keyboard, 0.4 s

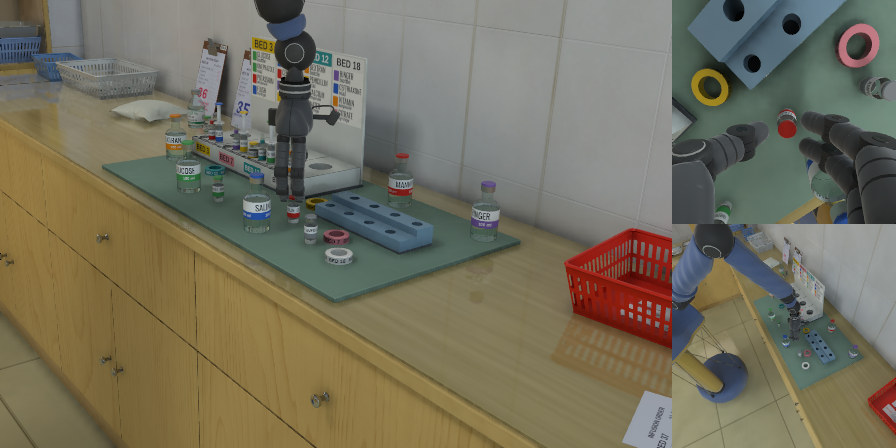R -65 462 1463, 1 100 1, -11 1 -99, 31, tips 0 -27 177, 15 26 178, -15 27 178. Base. Camera 544, 1 34 94, 100 -4 0

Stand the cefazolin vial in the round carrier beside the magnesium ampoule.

> f13 x16 thumb 0 7 0 index 0 -7 0 middle 0 -6 0
